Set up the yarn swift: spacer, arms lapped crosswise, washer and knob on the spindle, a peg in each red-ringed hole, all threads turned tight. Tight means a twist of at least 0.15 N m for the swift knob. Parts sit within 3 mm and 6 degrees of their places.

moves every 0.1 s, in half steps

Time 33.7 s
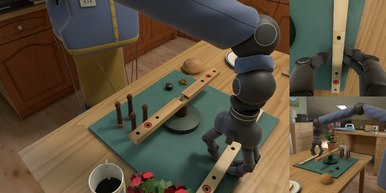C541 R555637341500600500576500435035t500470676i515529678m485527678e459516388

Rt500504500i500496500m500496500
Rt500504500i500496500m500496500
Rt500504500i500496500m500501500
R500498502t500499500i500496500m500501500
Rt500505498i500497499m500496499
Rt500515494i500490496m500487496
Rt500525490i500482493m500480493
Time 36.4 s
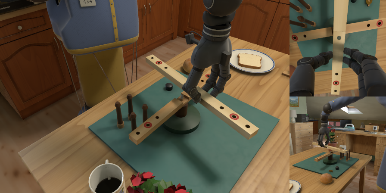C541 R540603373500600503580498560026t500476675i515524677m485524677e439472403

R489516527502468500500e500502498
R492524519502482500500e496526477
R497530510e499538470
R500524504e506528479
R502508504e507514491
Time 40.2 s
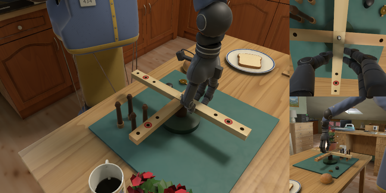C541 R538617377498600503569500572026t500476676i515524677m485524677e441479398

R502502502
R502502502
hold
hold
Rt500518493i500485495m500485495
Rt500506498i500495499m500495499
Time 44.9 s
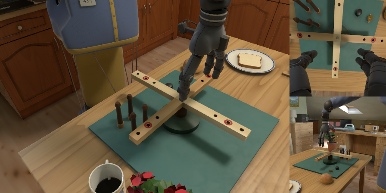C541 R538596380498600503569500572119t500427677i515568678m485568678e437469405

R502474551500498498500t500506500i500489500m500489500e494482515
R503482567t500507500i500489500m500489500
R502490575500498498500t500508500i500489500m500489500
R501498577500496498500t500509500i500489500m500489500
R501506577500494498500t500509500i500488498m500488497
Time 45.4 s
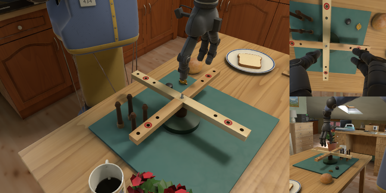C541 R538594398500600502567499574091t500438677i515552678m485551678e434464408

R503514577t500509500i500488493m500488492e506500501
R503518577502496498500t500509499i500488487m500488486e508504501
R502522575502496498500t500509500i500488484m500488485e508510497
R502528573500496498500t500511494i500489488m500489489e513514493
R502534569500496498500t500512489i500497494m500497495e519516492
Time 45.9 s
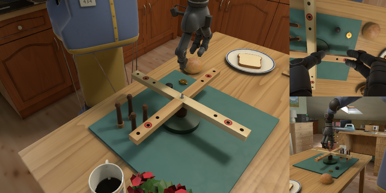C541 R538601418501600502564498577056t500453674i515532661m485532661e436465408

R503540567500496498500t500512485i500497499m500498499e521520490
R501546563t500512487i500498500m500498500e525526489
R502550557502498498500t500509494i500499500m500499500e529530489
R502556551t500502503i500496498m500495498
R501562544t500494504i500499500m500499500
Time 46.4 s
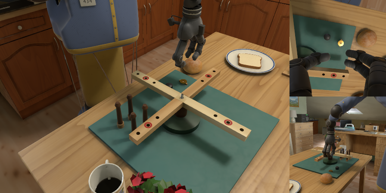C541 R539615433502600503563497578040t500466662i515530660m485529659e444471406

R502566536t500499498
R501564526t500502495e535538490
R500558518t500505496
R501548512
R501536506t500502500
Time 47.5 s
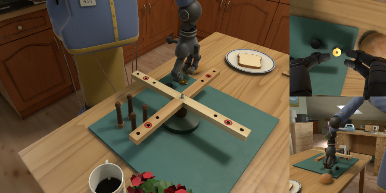C541 R539634438502600503563496578038t500469659i515530660m485529660e454484402

R498536500
R498536500e517522496
R500524502e512514499
R500510504498500500500e506510499
hold
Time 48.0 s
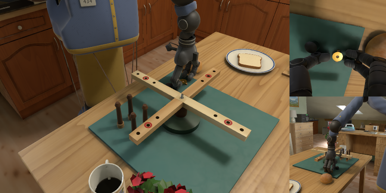C541 R538642438502600503563496578038t500469659i515530660m485529660e457488401

hold
hold
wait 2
Rt500505500i500495500m500495500
hold
Ri500495500m500495500
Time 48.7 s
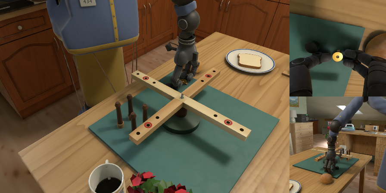C541 R538642438502600502563497578031t500473659i515526660m485525660e457488401

Rt500503500i500495500m500495500
Rt500503500i500495500m500495500
Ri500495500m500495500
Rt500503500i500495500m500495500
Rt500504500i500495500m500495500
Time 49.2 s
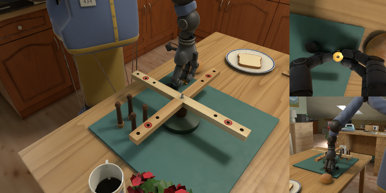C541 R538642438502600502563497578020t500476659i515519660m485519660e457488401

Rt500504500i500495500m500495500
Rt500499499i500495500m500500499
Ri500494500
Rt500502498i500499499m500498499
Rt500505498m500497499
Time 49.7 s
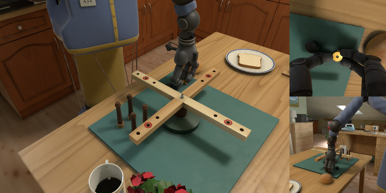C541 R538641438502600502563497578018t500476658i515515660m485518660e457488401

Ri500500499
R502494502t500503499
R502488502
R500480502
R500476502
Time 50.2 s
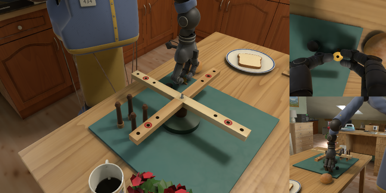C541 R538639438502600502563497578017t500477658i515516660m485517660e456487401

R498466496
R498450484e473470503
R494436463e460462501
R487430438e446462498
R483432422e440464495
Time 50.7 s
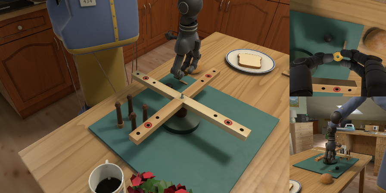C541 R536624427503600502563497578017t500477658i515516660m485517660e446478402

R482436413500500502500
R482442409
R482450407498500502500e460478500
R483454403498500502500e468480502
R481462403i500498499e474488499
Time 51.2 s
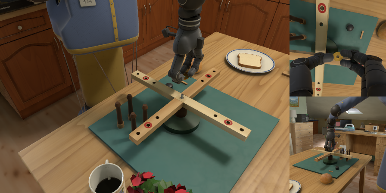C541 R531609401501600502562497578017t500477658i515516660m485517660e432470401

R482476411498500502500
R486494428
R491510451m500497499
R496520477
R499520494
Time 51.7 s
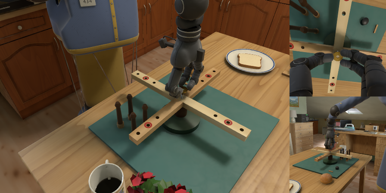C541 R528611387501600502562498578017t500477659i515516660m485517660e429472399

hold
hold
hold
R502500504
R503502506
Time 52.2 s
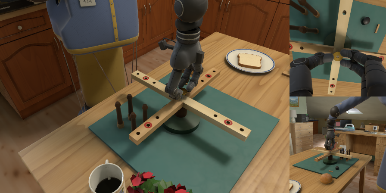C541 R528612387501600501562498578017t500477659i515516660m485517660e429472398

R502504504
R502506502
R500506502
R500506504
R502504504
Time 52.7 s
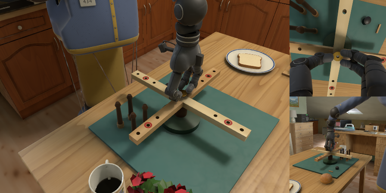C541 R528614387501600501562498578017t500477659i515516660m485517660e430474397

R502502502
R502502502
R502502502
R502502502
hold
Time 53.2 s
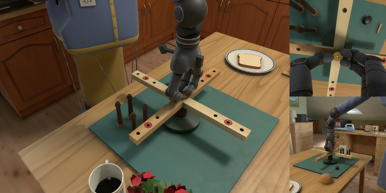C541 R528615387501600501562498578017t500477659i515516660m485517660e430474397

hold
hold
R500502502
R500506502
R500508502
R502508502e508504501
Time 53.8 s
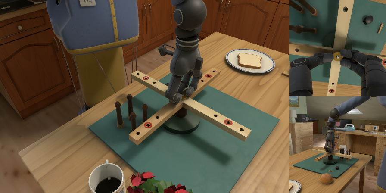C541 R528617387501600502562498578017t500477659i515516660m485517660e430475396

Re508502501
hold
hold
hold
Rt500501500m500498499
Rt500501500i500499500m500499500
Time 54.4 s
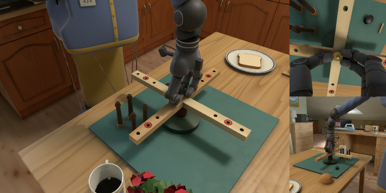C541 R528617387501600501562498578017t500477659i515516660m485517660e431475397

Rt500498500i500502500m500502500
Rt500497500i500504500m500503500
Rt500495500i500505500m500505500
Rt500492500i500511500m500510500
Rt500495500i500510500
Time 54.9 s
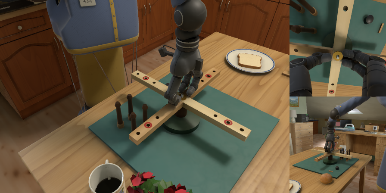C541 R528617387501600501562498578031t500471659i515523660m485524660e431475397

hold
hold
hold
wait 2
R500492504
R500484504
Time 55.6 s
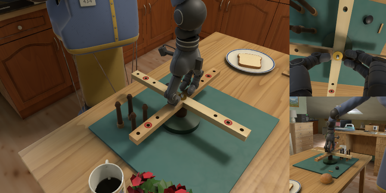C541 R528617387501600501562498578037t500469659i515529660m485528660e431475397

R502472502
R502460502
R502454502
R502456502
R500470502
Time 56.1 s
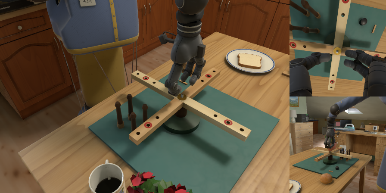C541 R528607387501600501562498578037t500469659i515529660m485528660e428470399

R500486502
hold
hold
hold
Rt500498502i500502502m500503502
Rt500489511i500515512m500516512
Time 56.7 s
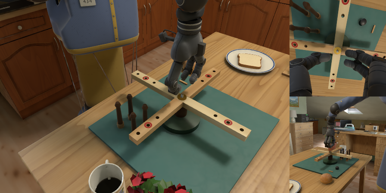C541 R528606387501600501562498578039t500468660i515530661m485530662e427469400

Rt500463520i500538519m500538519
Rt500450516i500548516m500548516
Rt500453507i500541507m500541507
Rt500473499i500523500m500523500
Rt500488497i500514498m500514498
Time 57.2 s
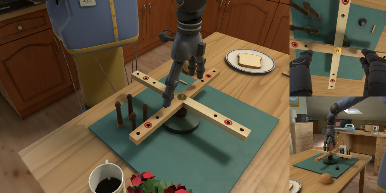C541 R528606387501600501562498578151t500411678i515584679m485584680e428469400

hold
Rt500498499
R501500512t500507500i500491500m500491500e506500505
R499504528500498500500t500512500i500488500m500488500
R495504542500482500500t500512500i500489500m500489500
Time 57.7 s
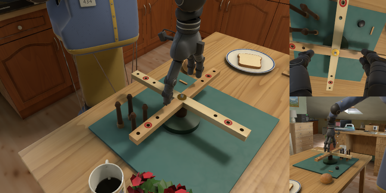C541 R528607391501600501560498580140t500418677i515580679m485580679e428469401

R497502546498458500500t500509499i500490499m500491499
R497500544498438500500t500507499i500490499m500490499e517476526
R498498540500426502500t500506500i500489500m500490500e519472532
R498498536500420500500t500506500i500488500m500489500e519474532
R498498532500418500500t500507500i500488500m500488500
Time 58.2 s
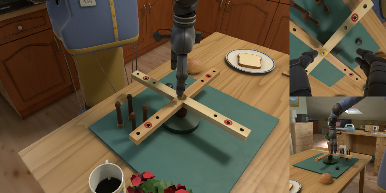C541 R526607401500600501500499600114t500429677i515564678m485565678e431462408

R499496530500418500500t500508500i500488500m500489500
R499498530500418500500t500508500i500488500m500489500e518478534
R499498530498418500500t500508500i500488500m500488500e515482530
R499500530498418500500t500508500i500488500m500488500e504498504
R499500528500418500500t500509500i500488500m500488500
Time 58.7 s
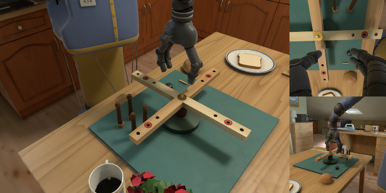C541 R526607409499600500429500570084t500441677i515546678m485548678e434456416

R497502528500418500500t500510500i500488500m500488500
R499500530500418500500t500509500i500488500m500488500
R499500528500418500500t500511500i500495500m500489500e505496509
R497502526500418500500t500512500i500495500m500495500e504500502
R497506526500418500500t500512500i500496500m500496500
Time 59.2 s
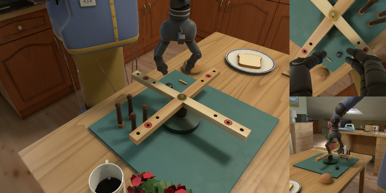C541 R525608415499600500400499499055t500457677i515534678m485534678e436453421

R499506528498416500500t500512500
R499508530500418500500t500503499i500496499m500495499
R498510532500418500500t500510498i500491498m500490498e506506497
R499516530500418500500t500503500i500498500m500498500e507508493
R496524532500424500500t500510498i500494499m500495499e519504506
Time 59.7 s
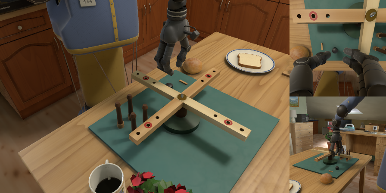C541 R524612423500600500430500428037t500468676i515527677m485527677e439451425

R496532536500434500500t500499501i500505501m500505501e521514492
R498548534500452500500e522536466
R497566528500478500500
R500566520
R501550512500500500500e524540468
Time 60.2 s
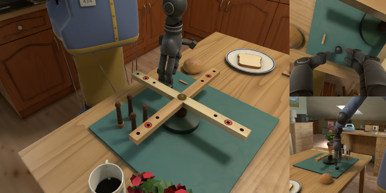C541 R523628430500600500454500411041t500467676i515531678m485531678e447459420

R499528506e508534467
R500510502
hold
hold
R500516502
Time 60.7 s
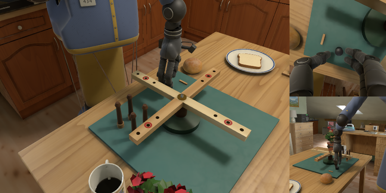C541 R523630430500600500454500411041t500467676i515531678m485531678e448463417

R498534500
R500534500e513532475
R502522502e505530472
R500510502
hold
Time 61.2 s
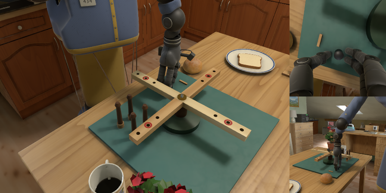C541 R523637430500600500454500411042t500467676i515531678m485531678e450470412

hold
hold
Rt500504500i500496500m500496500
Rt500505500i500495500m500495500
Rm500495500
Rt500505500i500495500m500495500
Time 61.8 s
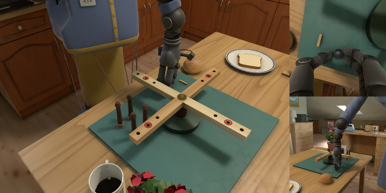C541 R523637430500600500454500411033t500472676i515527678m485527678e450470412

Rt500505500i500495500m500495500
Ri500495500m500495500
Rt500505500i500495500m500495500
Rt500504500i500495500m500495500
Rt500499500i500495500m500499500
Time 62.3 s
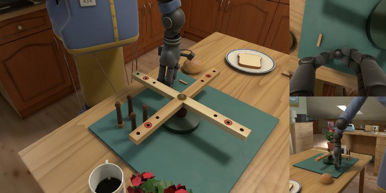C541 R523637430500600500454500411022t500477677i515521678m485521678e450469412

Rt500504499i500497499m500496499
Rt500511496i500494497m500493497
Rt500514495i500493497m500491497
R502496502t500510496i500494497m500493497
R502478500t500510497i500492498m500492498
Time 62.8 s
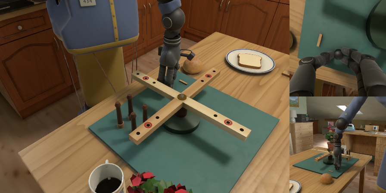C541 R523637430500600500454500411019t500479676i515520678m485520678e450469412

R501456494500498500500
R503436474500494500500
R506422450500486500500t500511496m500491497
R507420434500476500500e460460520
R510428427500468500500t500512496i500491497m500490497e469464523
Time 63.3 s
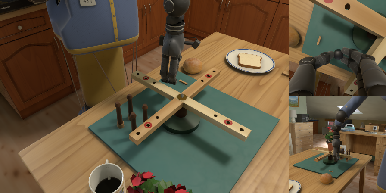C541 R524620420500600500464500407019t500479676i515520678m485520678e440460415

R511434421500464502500t500513495i500490496m500489496e470486501
R511440419500462502500t500514495i500489496e470500483
R511450417498462500500
R512456415498466500500
R510472427498476500500
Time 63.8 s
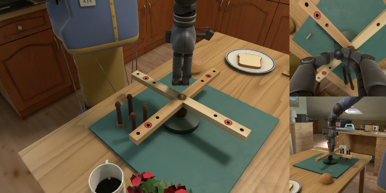C541 R527605396500600500497500400019t500479676i515520678m485520678e434456416

R509492441498486500500
R504512462
R504522484498498500500
R500516498
hold
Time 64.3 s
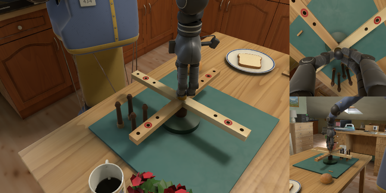C541 R528608387500600500504500400019t500479676i515520678m485520678e436459414

hold
hold
R504502502
R504506502
R502508504
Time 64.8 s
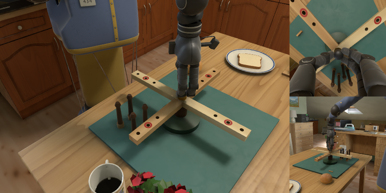C541 R528609387500600500504500400019t500479676i515520678m485520678e436459413

R502506504
R502506502
R500506502
hold
R502498502500508500500
